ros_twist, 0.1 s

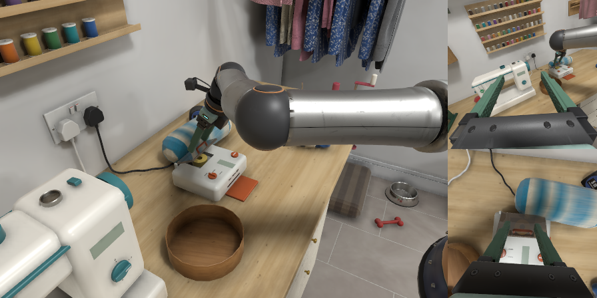R 388 -641 113, 32 -31 -89, -71 -71 -1, 52. L 395 -1 361, 45 -89 -7, -88 -43 -18, 80. Camera 482 57 580, -19 -80 -57, -97 25 -3

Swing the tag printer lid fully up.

right_twist: {linear: {x: -0.022, y: 0.032, z: 0.023}, angular: {x: 0.00, y: 0.00, z: 0.00}}
right_gripper: {position: 0.060}
left_twist: {linear: {x: 0.000, y: 0.000, z: 0.000}, angular: {x: 0.00, y: 0.00, z: 0.00}}
left_gripper: {position: 0.080}
